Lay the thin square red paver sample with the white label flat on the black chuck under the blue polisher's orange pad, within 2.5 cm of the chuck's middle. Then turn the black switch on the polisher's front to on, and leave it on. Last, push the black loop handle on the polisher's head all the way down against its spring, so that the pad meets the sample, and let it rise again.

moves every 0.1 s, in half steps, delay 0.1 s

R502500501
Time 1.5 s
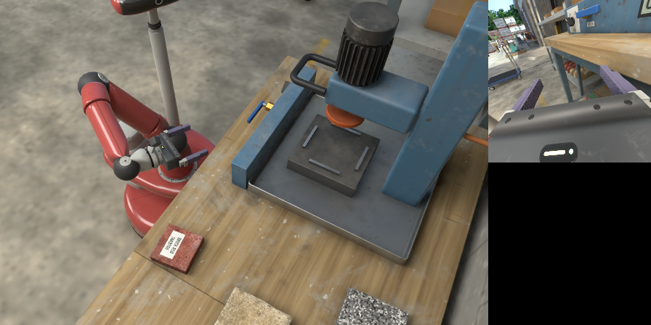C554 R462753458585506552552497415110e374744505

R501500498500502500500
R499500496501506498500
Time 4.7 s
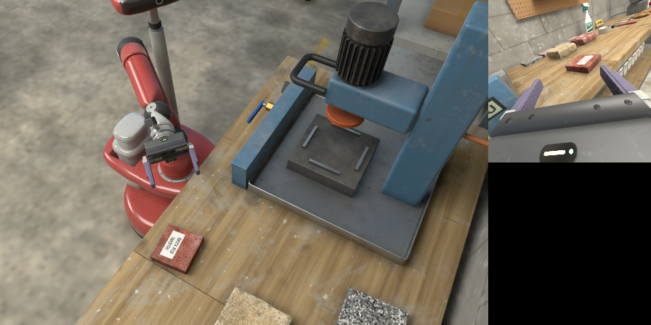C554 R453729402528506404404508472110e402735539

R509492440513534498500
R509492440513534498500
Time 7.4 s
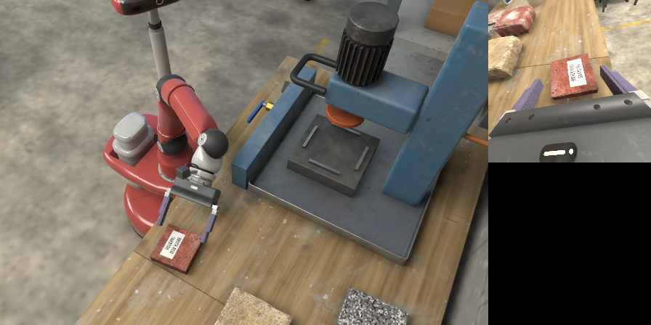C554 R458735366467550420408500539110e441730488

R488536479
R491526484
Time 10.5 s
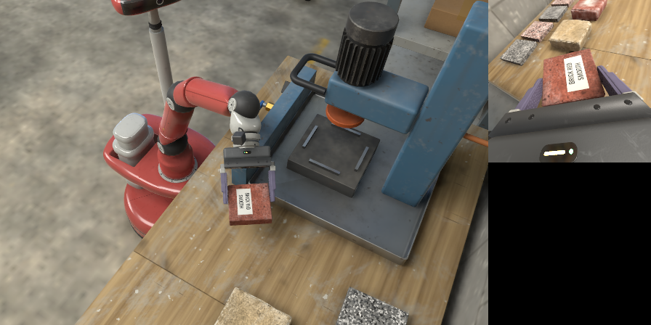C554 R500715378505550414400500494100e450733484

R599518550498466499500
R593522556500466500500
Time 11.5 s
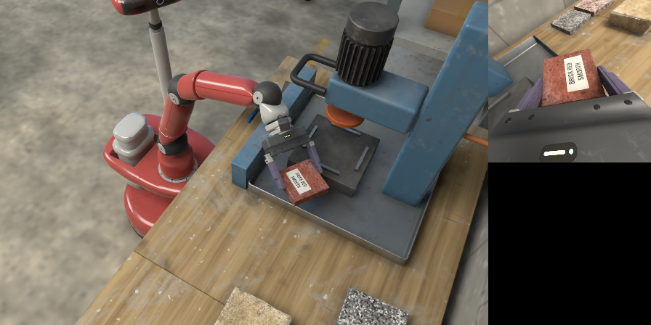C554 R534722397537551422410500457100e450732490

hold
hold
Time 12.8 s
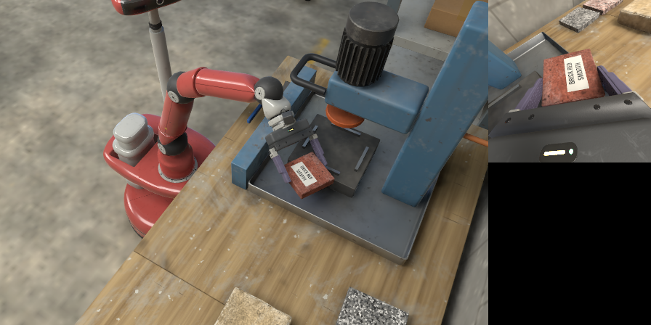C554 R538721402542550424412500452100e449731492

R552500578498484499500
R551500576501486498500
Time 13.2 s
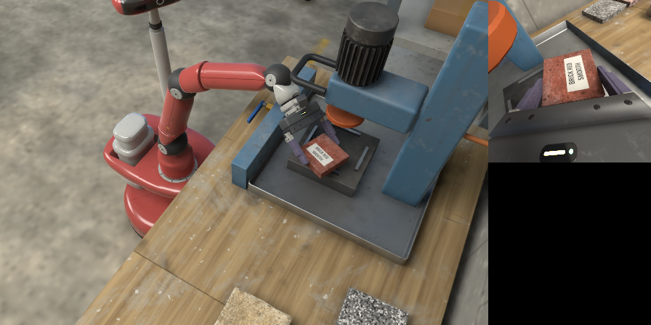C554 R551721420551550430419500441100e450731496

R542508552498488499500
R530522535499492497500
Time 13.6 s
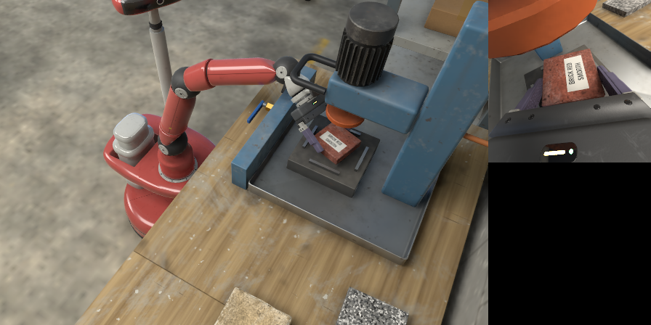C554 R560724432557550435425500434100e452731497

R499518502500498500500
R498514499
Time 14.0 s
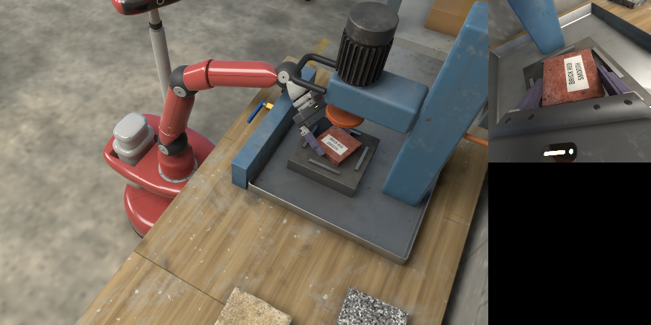C554 R562729433558550436426500433100e451730498

hold
R498498499500500500510
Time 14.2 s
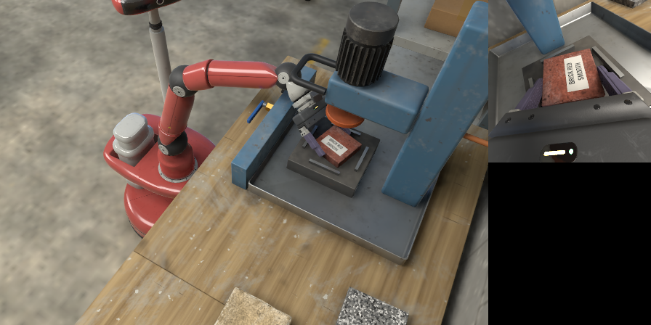C554 R562730433558550436426500433100e450730498

hold
hold
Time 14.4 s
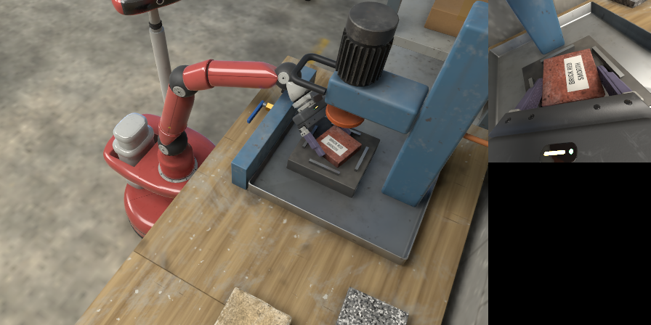C554 R562729433558550436426500433107e450730498

hold
hold
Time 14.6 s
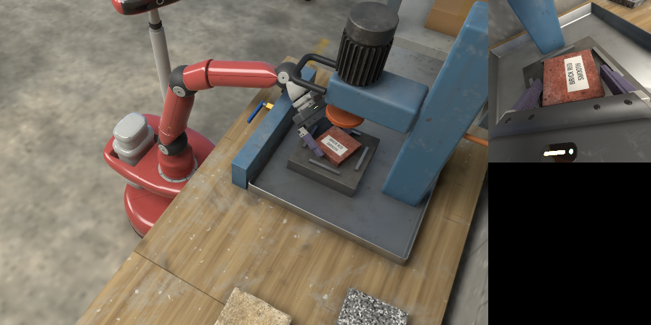C554 R562729433558550436426500433110e451730498

hold
hold
R496488501499500497500
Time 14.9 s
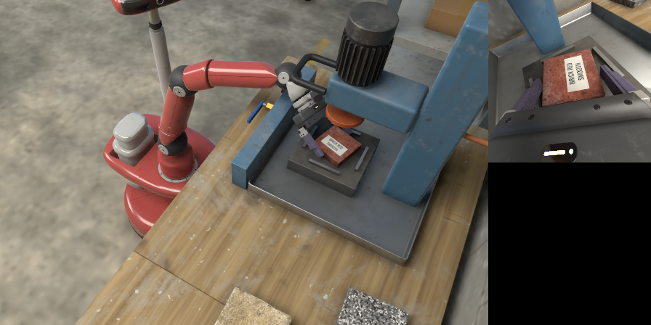C554 R562730433558550436426500433110e451730498

R492476504495500496500
R491464509491500495500
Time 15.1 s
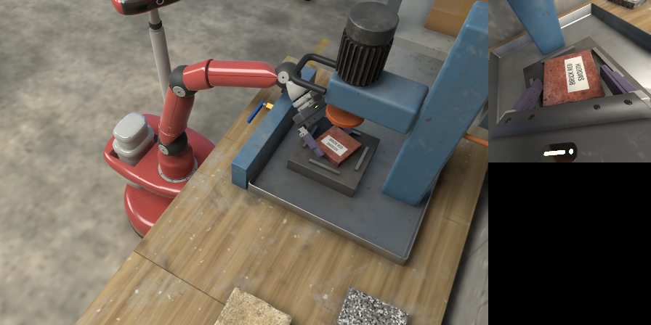C554 R562728433558549435426500433110e450730498

R494460513489500494500
R503466522486498497500
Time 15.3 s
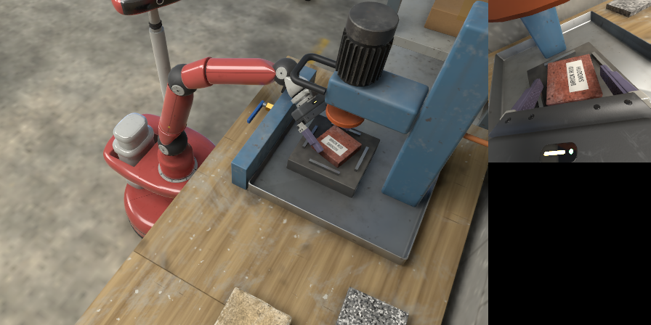C554 R561724434559546433426499433110e450730499

R514474534482498503500
R518474554479498508500
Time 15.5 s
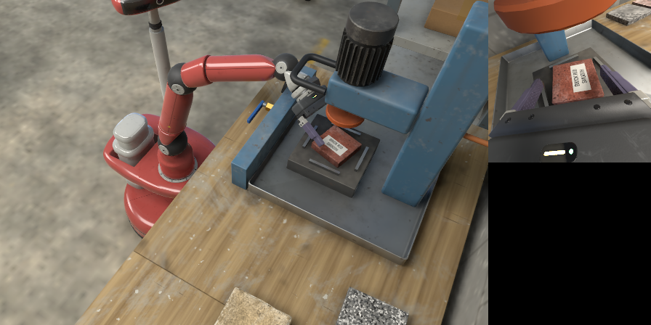C554 R562721437560542431426495433110e449730500

R514468572475496511500
R496462583477494513500
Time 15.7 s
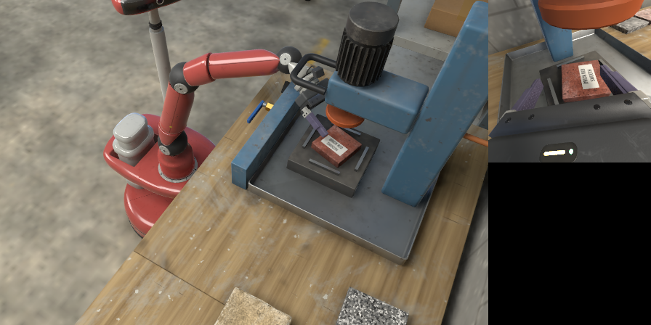C554 R564719443559538429427487433110e450730501

R476460585480492515494
R458460583485492514500
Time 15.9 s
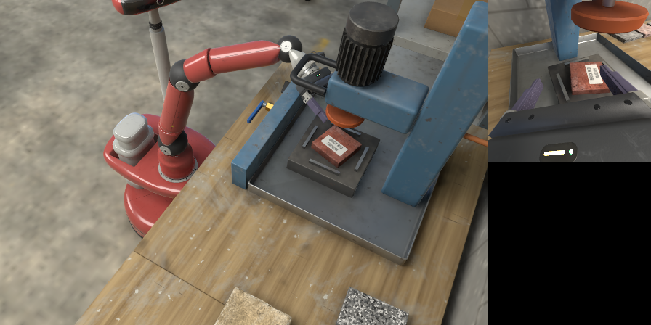C554 R563714453559535427430477433110e450730503

R444466578487492515478
R434472577487490513500
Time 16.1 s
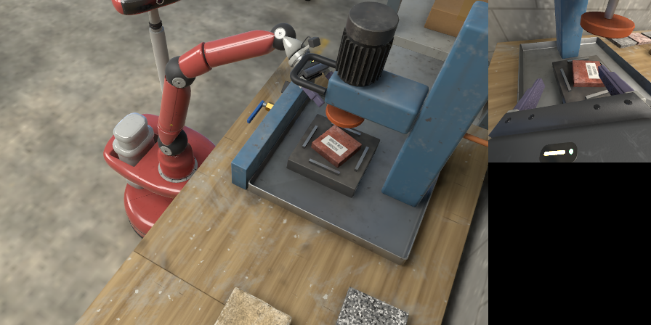C554 R559710462559534427433470432097e447729506

R430476576487488513480
R429484575487488513500
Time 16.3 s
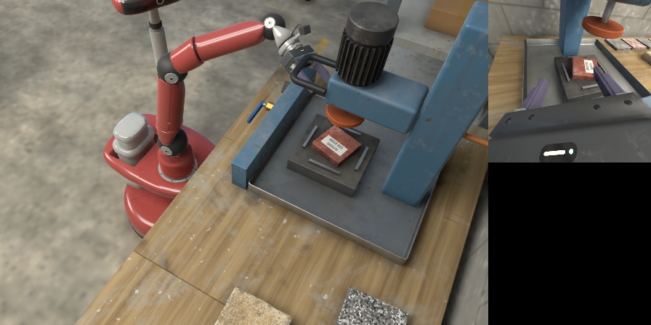C554 R552708470561533428438463431080e440727510

R430492578485490512479
R432504578485490512500
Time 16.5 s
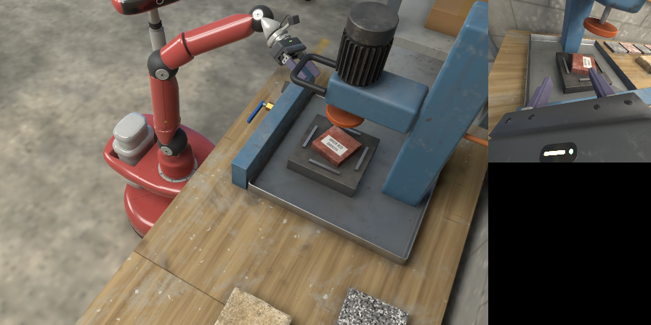C554 R544706478562532429443457430063e432727513

R433516575485490514480
R439534570483488513500
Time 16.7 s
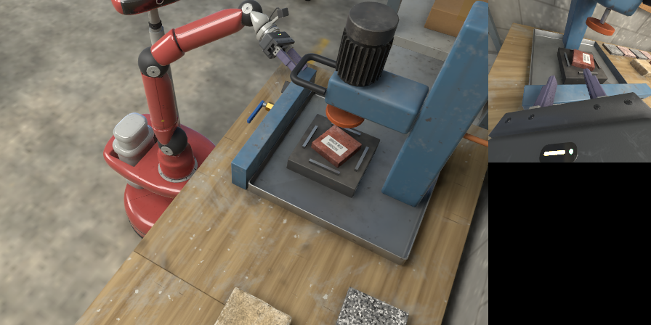C554 R537707487563531429447451431045e424727516

R446552562483488513500
R461568548483490513500
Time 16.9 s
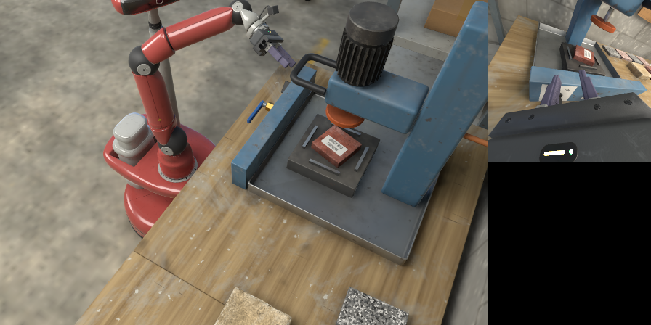C554 R531712494565529430453443433036e416728518

R475576530483492513500
R494572504485494512500
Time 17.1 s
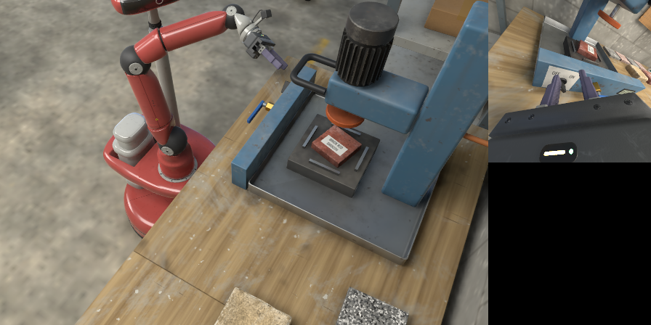C554 R527719499566528430458437435036e409729520

R508562488488494511500
R521542475
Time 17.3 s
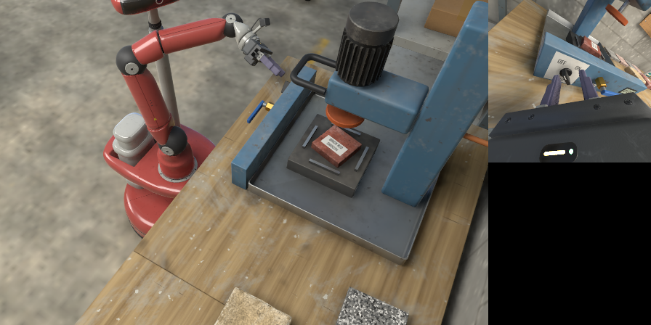C554 R527727499567527430462431438036e405730521

R527524471497498503497
R524512472
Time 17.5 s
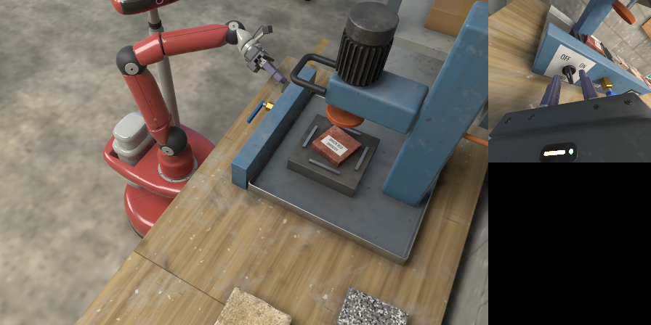C554 R530731497567526431464430439036e406730521

R517506480
R508502488
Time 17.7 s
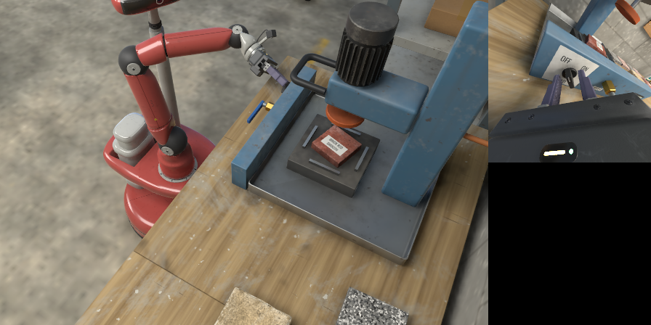C554 R532732495567526431465429439033e407729520

hold
hold
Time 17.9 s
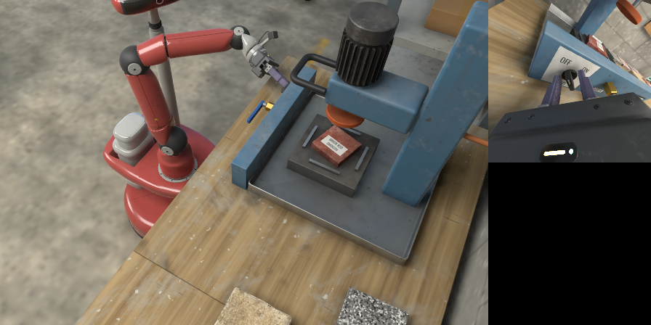C554 R533732493567526431465429439033e408729520

R500500500500500500467
hold
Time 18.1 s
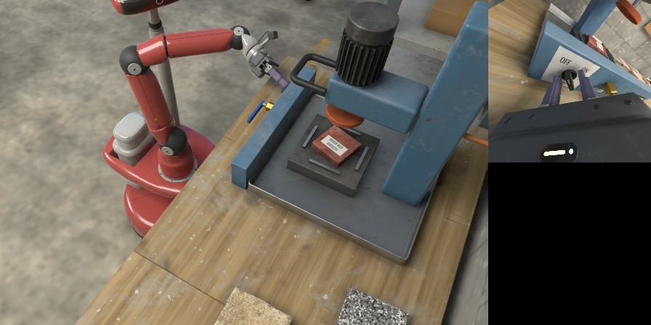C554 R533732493567526431465429439033e408729520

R499498497
hold
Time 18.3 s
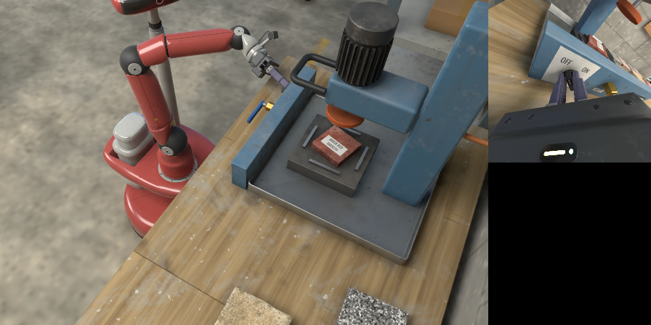C554 R533732494567526431465429439010e408729520

hold
R499498497
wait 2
R499498497503500497500
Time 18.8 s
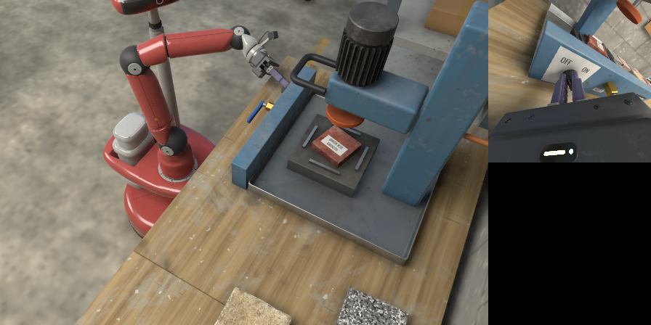C554 R533732494567526431465429439010e408729520

R499498497508502496500
R499498496515502492500
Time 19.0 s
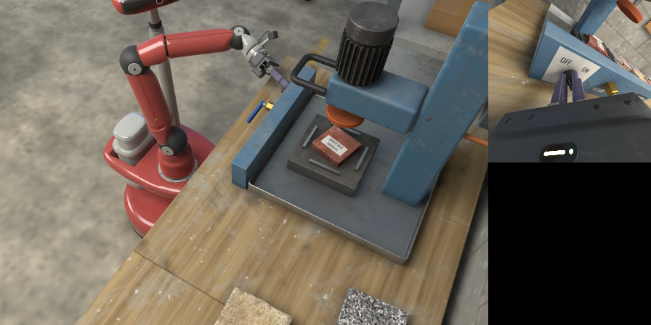C554 R533732494567527431464431438010e408729520

R499498496521502488500
R499498496528500484500
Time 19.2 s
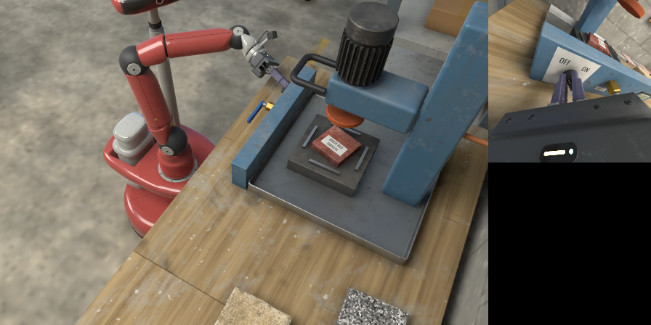C554 R533732493568529433461436434010e408729520

R499498496534500482500
R499498496534500482500
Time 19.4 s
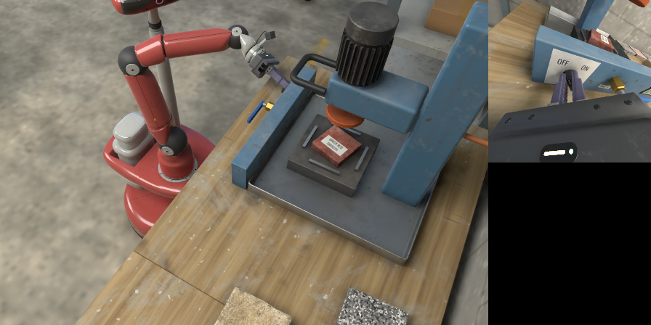C554 R533732493570532436458446427010e407729520

R499498496534500482500
R499498496534500480500
